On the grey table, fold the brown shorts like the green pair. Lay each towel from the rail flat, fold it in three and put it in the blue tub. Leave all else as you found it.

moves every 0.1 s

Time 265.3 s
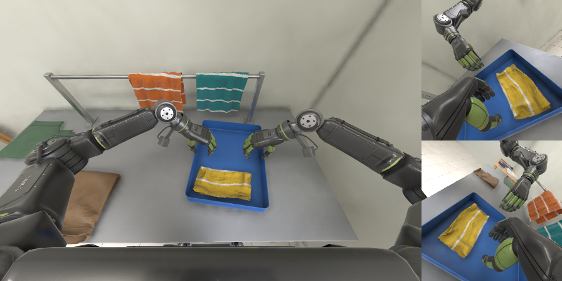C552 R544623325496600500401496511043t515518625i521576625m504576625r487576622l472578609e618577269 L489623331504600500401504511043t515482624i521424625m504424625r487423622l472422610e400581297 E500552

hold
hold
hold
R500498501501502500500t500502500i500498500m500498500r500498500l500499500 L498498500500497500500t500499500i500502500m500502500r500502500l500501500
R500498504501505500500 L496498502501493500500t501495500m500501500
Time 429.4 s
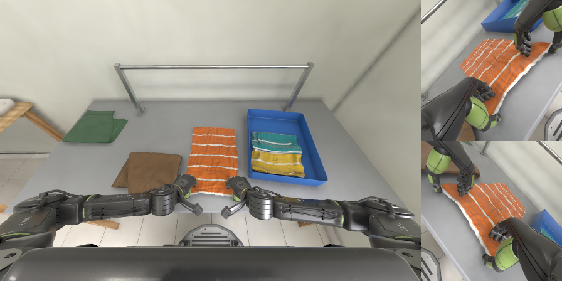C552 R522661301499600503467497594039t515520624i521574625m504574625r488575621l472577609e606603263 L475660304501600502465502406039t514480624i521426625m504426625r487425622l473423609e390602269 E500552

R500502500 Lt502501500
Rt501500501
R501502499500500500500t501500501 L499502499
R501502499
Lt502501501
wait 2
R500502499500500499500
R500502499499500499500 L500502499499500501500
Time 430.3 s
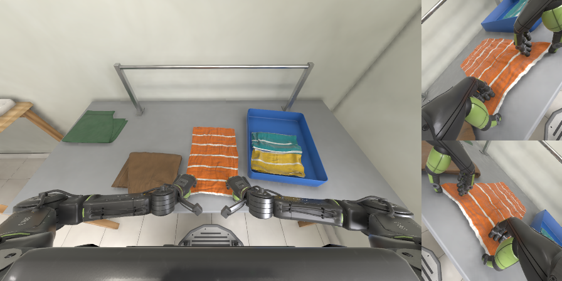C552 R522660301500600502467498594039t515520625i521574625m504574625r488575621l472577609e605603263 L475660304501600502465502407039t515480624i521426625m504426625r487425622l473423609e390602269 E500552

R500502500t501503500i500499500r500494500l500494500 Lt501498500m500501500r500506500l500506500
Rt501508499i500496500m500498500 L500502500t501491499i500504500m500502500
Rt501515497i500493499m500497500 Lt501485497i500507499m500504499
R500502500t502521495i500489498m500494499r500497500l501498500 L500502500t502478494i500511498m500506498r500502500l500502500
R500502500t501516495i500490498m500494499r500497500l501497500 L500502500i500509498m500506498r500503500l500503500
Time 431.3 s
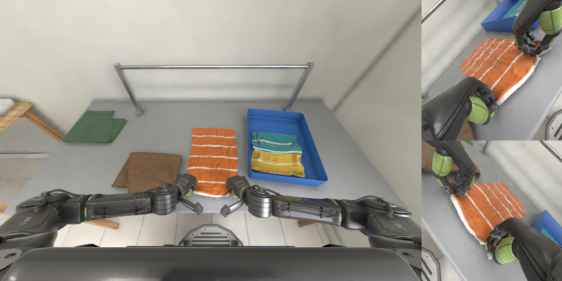C552 R521661302500600503467497594000t517546619i521559623m504563623r488562621l472564609e605603263 L476661305501600503464503407001t517455619i521440623m504438623r487437622l473435609e391603270 E500552

Rt500505498i499494499m500496500r500497500l500497500 Lt500495499i500505499m500503500r500503500
R501502500t500506498 L499503500500500500500t500493498i500506499m500504500r500503500l500504500
Rm500497500r500498500l500498500 Lr500503500
R501503500500500500500t501508497i500494498m500497499r500498500l500498500 L500502500t501492497i499507498r500503500
R501503501i500493498m500497499r500497500l500497500 Lt501491497i499508498m500503500r500503500l500502500
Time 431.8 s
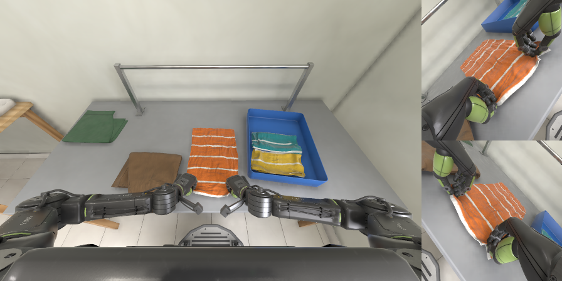C552 R521661303499600503466497594000t517546620i520557623m504559623r488559621l472561609e605603263 L476661305501600503464503407000t516455620i521441624m504442624r487441622l473439609e391603270 E500552

R501502501500501500500 L500503501m500503499l500502500
Lt501490496r500502500l500502500
R500503500500500500500t500509497i500493498m500498500 Lt501489496i500509497m501503499r500502500l500502500
L499502500
Rt500510496i500493498m500498500r500499500l500499500
Ri500492498m501497500r500498500l500498500 Lt501488495i499510497m500503499r500501500l500501500
Rt500510496 L499502500500500500500
Rm500497499 Ll500501500
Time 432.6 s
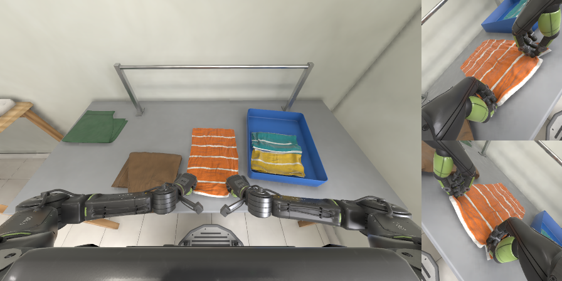C552 R521661303499600504467496594000t517546620i521556624m505557624r488555621l472557609e605604263 L476661305502600503464503407000t516455621i521442625m504444623r487445622l472443609e391603270 E500552

R501503499t501511496i499492497m500497499r500499500l500499500 Li499510497r500501500l500501500
Rl500499500 Lm500503499l500501500
Rt501511495i499491497m500497499r500499500
Rt501512495m500496499r500499500l500499500 Lt501487494i500511496r500501500l500501500
Lm500503499
R501502499i500490497r500499500l500499500 L499502500t501486494
R501499500499500499500i500490496 L499498500500499501500
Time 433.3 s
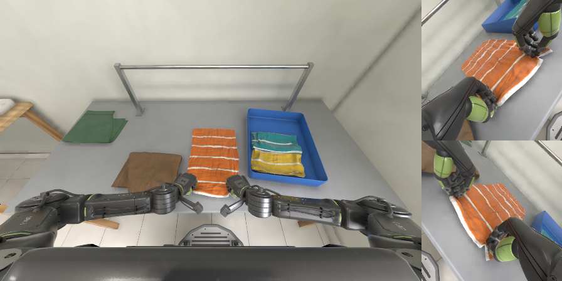C552 R521661303499600504467496594000t517547621i521556625m504555624r488553621l472555609e605603263 L476661305502600503464504407000t516455621i522443625m504445624r487447622l472445609e391603270 E500552

R501494500m500496499r500499500l500499500 L499494500
R501488501500500499500t501510496i499490496m500497499r500499500 L500488502500500502500m500504499l500501500
R501483503500500499500l501499500 L500482504r500501500
R500480506498500499500r500499500 L500479505499500501500t502491496
R500479508497500499500t500489504i499500500m500502501l500498500 L500479507498500500500i499510496
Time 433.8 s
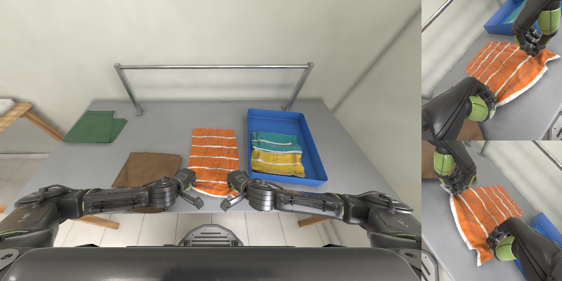C552 R522653305501600501467499594000t515550620i521556625m504553624r488552621l473554609e605602266 L476653307499600502465502406000t515451620i522444624m504447624r487448622l472446609e391601272 E500552

R500484507498500500500t500493504i500496500m500498501r500496500l500495500 L500485507498500500500
Rm500498502r500499500l500499500 L500493503t502490496
Rt500498502i500494500m500496501
Rt501504499i499496499m500499500
R500499499t501503499m500500499l500501500 L500499499m501503499r500501500l500501500
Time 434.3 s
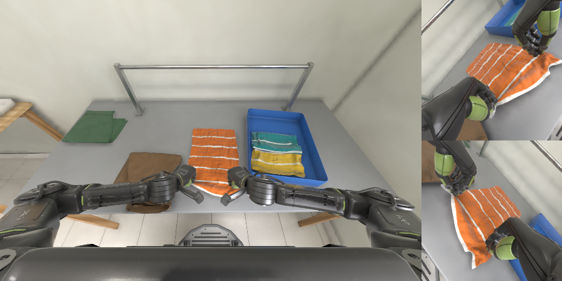C552 R522650306500600500467500594000t515543624i521553626m504552626r488551621l473552609e605600268 L476650308499600501465500406000t515450620i522444624m504446624r487448622l472446609e391599274 E500552

R499499499t501499499i500501499m500504499r499504501l499504500
R499500498t500496500i500502499r500505500l500505500
R499501496501499500500t500482500i500514500m500516500r500513500l499515500
R498501495501498501500t500492501i500505500m500505501r500507500l500507500
R498502496501498501500t500484500i500514500m500514500r500515500l500514500
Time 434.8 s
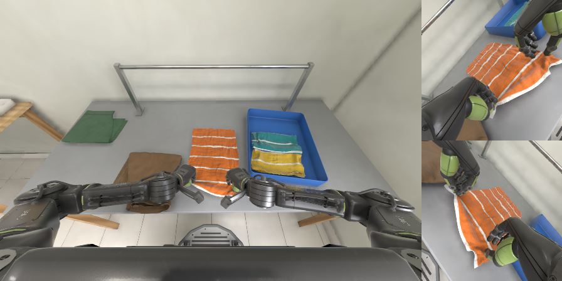C552 R521651305500600501465499594016t515532624i521562626m504563626r487562622l472564609e605600267 L476650309499600501465500406000t515450620i522444624m505447624r487449622l472447609e391599274 E500552

R498503496501498500500t500495500i500504500m500504500r500506500l501505500
R497503496t500487500i500512500m500512500r500513500l500511500
R497503496501498500500t500496500i500503500m500503500r500504500l501504500
R498503496t500492500i500508500m500507500r500508500l500508500
R498503496500499501500t500497500i500504500m500503500r500503500l500504500
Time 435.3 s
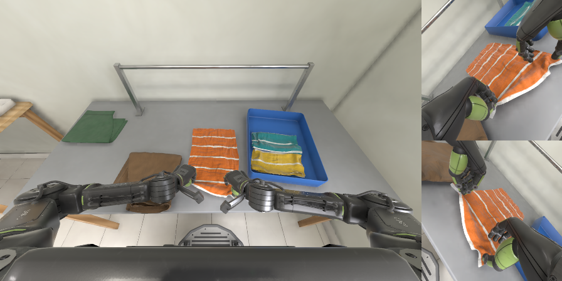C552 R520653303500600502462498593039t515520624i521574626m504574625r487575622l472577610e605602266 L476650309499600501465500406000t515450620i522444624m505447624r487449622l472447609e391599274 E500552

R497503497500499501500t500496500i500505500m500504500r500504500l500505500
R498504497500499500500i500502500m500502500
R498504498500499500500
R498503498
R499502498
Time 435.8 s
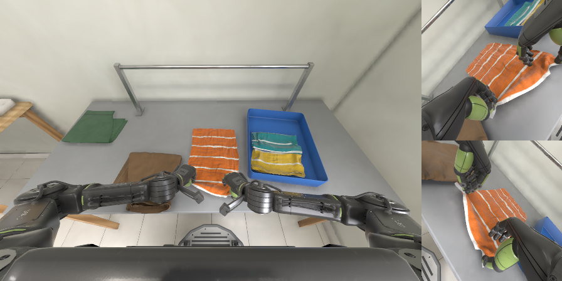C552 R518655302499600502461498592045t514517624i521577626m504577625r487578622l472580610e604603265 L476650309499600501465500406000t515450620i522444624m505447624r487449622l472447609e391599274 E500552

R499501499
hold
R500500499
hold
hold
R500501499
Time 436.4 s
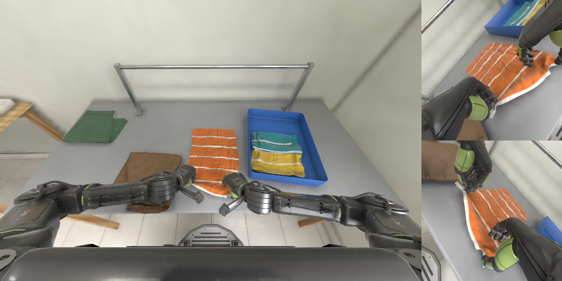C552 R518656302499600502461498592045t514517624i521577626m504577625r487578622l472580610e604603265 L476650309499600501465500406000t515450620i522444624m505447624r487449622l472447609e391599274 E500552

R500504499
R500505499
R500505499
R500505499
R500505499
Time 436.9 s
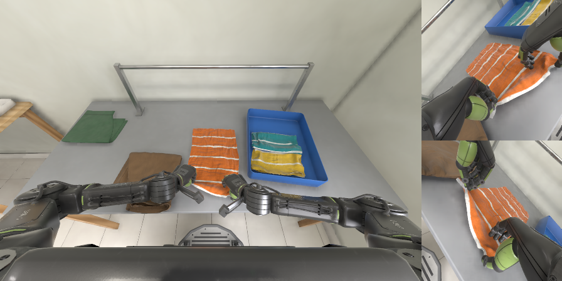C552 R518659302499600502461498592045t514517624i521577626m504577625r487578622l472580610e604604264 L476650309499600501465500406000t515450620i522444624m505447624r487449622l472447609e391599274 E500552

hold
hold
R500499500
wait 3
R500500499
R500501499
R500502499
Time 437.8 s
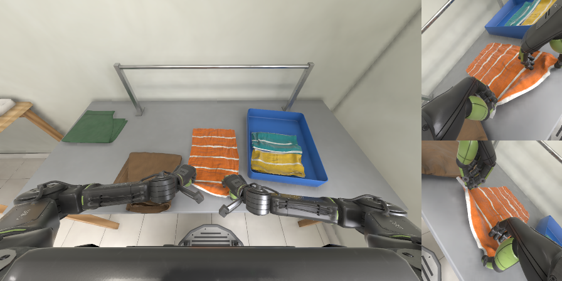C552 R518660302499600502461498592045t514517624i521577626m504577625r487578622l472580610e604604264 L476650309499600501465500406000t515450620i522444624m505447624r487449622l472447609e391599274 E500552

R500503499
R500503499
Rm500501500
Rt501500500
hold
Rt502499500
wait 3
Rm501502501
Rt501504500i500498499m501500500r500494500l500494500
Rt501512499i500493499m500497500
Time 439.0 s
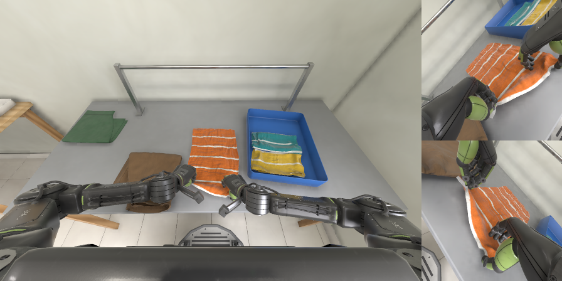C552 R518660303499600502461498592045t514516624i521577625m504577625r487576622l472579610e603604264 L476650309499600501465500406000t515450620i522444624m505447624r487449622l472447609e391599274 E500552

Rt502521496i500489498m500495499
R500502499t503526494i499488498m500493499r500497500l500497500
Rt502520494i499489498m500492499r500496500l500495500
R501501499t501511497i500492498m500493499r500494500l500494500
R501502499t500505499i500493499m500494500r500494500l500494500
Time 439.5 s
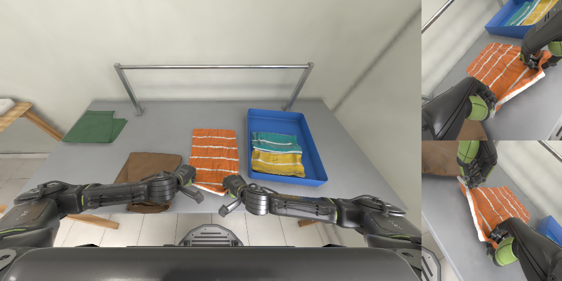C552 R518661303499600502461498592005t517544618i520561623m504567623r487568622l472570610e603604264 L476650309499600501465500406000t515450620i522444624m505447624r487449622l472447609e391599274 E500552

Rt499500501i500496500r500495500l500495500
R500501498500500500500t499500501i500496500m500497501r500496500l500496500
R500502498t499500501i500497500r500496500l500496500
R501502498500500500500t500503499i500496499m500497500r500496500l500496500
R501503498t500503499
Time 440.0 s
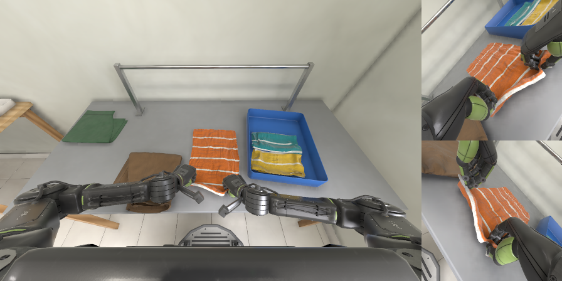C552 R518661303499600503461497592002t517543620i521558623m504562623r487561622l472563610e603605264 L476650309499600501465500406000t515450620i522444624m505447624r487449622l472447609e391599274 E500552

Rt501509497i500493498m500496500r500498500l501498500
R501502498500500500500t501510496
Rt501511496i500492498m500496500r500498500l500498500
Ri499491497m500496499
Rt501512495m500495499r500498500l500498500
Ri499490497r500498500l500498500
R500502498500500500500t501513495
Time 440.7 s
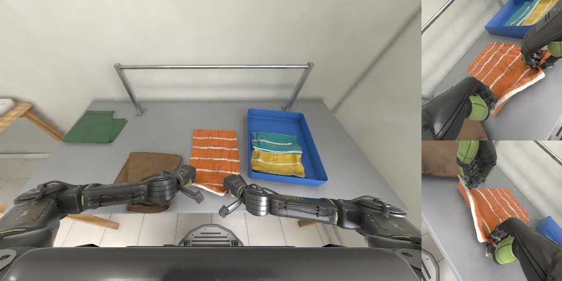C552 R518661303498600504461496592000t517544620i520558624m504559624r487557622l472559610e604605263 L476650309499600501465500406000t515450620i522444624m505447624r487449622l472447609e391599274 E500552

Rm500496499
R501503499i500489497m500496499r500499500l500499500
Rt501514494r500498500
Ri500488496m500495499l500498500
Rt501515494r500498500
Rt501516493m500495498
R501503498i500488496l500499500
hold
R501502499m501495498r500499500
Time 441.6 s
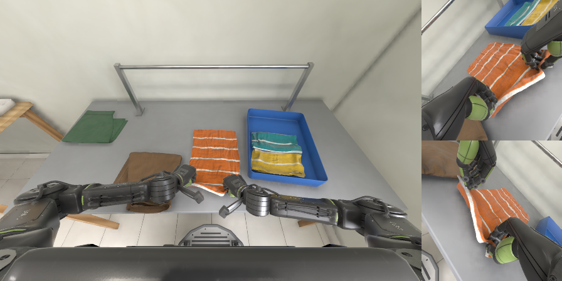C552 R518661303498600505461495592000t517543621i520557625m504557624r487553622l472555610e604605263 L476650309499600501465500406000t515450620i522444624m505447624r487449622l472447609e391599274 E500552

R501499499499500499500t501517493i500487495
R501495499l501499500 L500497500
R500489500499500499500m500495498 L500496501501500500500
R501484502499500498500m500494498r500499500 L500495501501500499500
R502482504499500499500t501517492i498486495 L499493502
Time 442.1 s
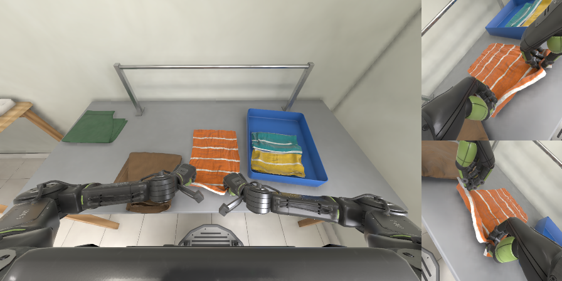C552 R518657303500600503461497592000t517544622i522557625m504555624r487552622l473554610e604604265 L476649309500600501465501406000t515450620i522444624m505447624r487449622l472447609e391599274 E500552

R503481505498500499500l500499500 L499492503499500500500
R503481507497501499500r500499500 L500492504498500500500
R503483510497501500500t501517492m500495498 L501491506498500500500
R503485511497501500500i500485494 L500491508498500500500
R503486511497501500500 L500491509497500500500
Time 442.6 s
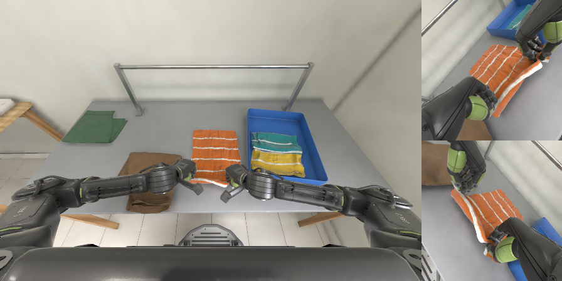C552 R520648308501600498462502593000t516544622i520557625m504554624r487551622l473553610e605599270 L476644312500600498465498406000t515450620i522444624m505447624r487449622l472447609e391597277 E500552

R503488513496501500500l500499500 L500491512496500500500
R503489515496502500500t501518492 L501491515496500500500
R502491515496502500500r500499500e498491513 L501492516497500500500
R502493514497501500500 L501493515497500500500
R502495511498501499500 L501494512
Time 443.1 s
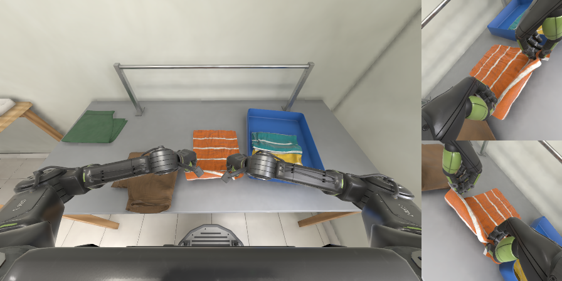C552 R522642316500600490464509593000t517544622i521557625m504554624r487550622l473552610e604595275 L477640320500600491465492407000t515450620i522444625m505447624r487449622l472447609e393593282 E500552

R501496507 L501495508499500500500
R500498503499500500500 L500497503499500500500
hold
hold
hold
R501497503 L500499502
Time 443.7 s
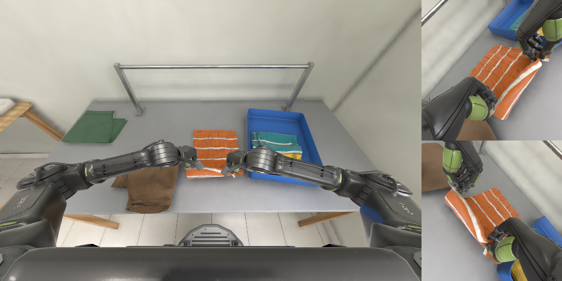C552 R522642318500599488465511593000t517544622i521557625m504554624r487550622l473552610e603594277 L477639322500599489465490407000t515450620i522444624m505447624r487449622l472447609e394593284 E500552

R501495507499501500500 L500499506499500500500
R502494512498501500500 L501498511497500500500
R502495515497500500500 L502498513497501501500
R502495517497500500500 L503498516497501501500e507494511
R502495518497501500500 L503499518496500500500e508493512
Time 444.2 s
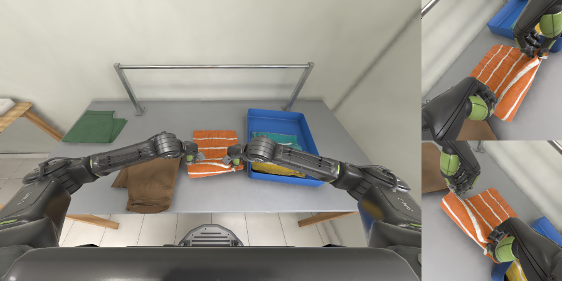C552 R523639325500599484466515593000t517544622i521557625m504554624r487550622l473552610e602592280 L478639329499599485464486408000t515450620i522444624m505447624r487449622l472447609e396591288 E500552

R503497519496501500500 L503499518495500500500
R503500519496500500500 L503500518495500500500
R503501520496500500500 L503502519496500500500
R503504520495500500500 L503505519496500500500
R503506520495500500500 L503507520495500500500
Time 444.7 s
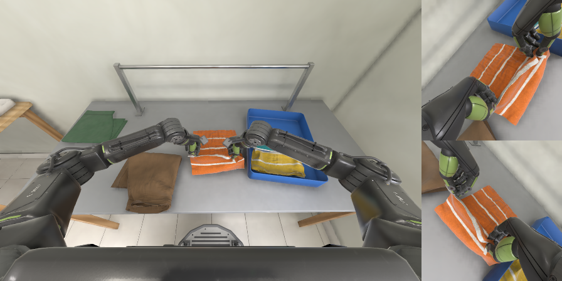C552 R524640336500597476466523591000t517544622i521557625m504554624r487550622l473552610e598590285 L480640339499597475464477410000t515450620i522444624m505447624r487449622l472447609e403589293 E500552

R503508519495500500500 L503508520495500500500
R503509517495500500500 L503509518495500500500
R503510516496500500500 L502510516496500500500
R503511516496500500500 L502511516496500500500
R502513515496500500500 L502513515496500500500
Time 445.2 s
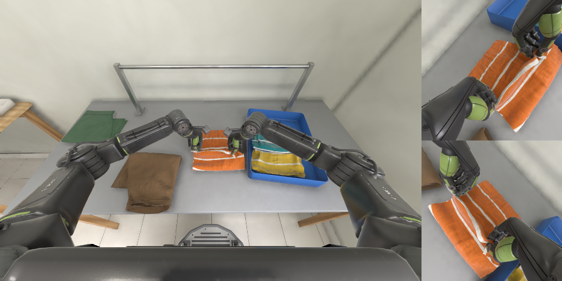C552 R526646345500594466466532589000t517545622i521557625m504554624r487550622l473552610e592591290 L481646349499594466464468413000t515450620i522444624m505447624r487449622l472447609e411590298 E500552

R502514514496500500500 L502514513496500500500
R502515512496500500500 L501515512496500500500
R501514509496500500500 L501515509496500500500
R500514507497500500500e488500507 L500514506497500500500
R500511504498500500500 L500511504498500500500
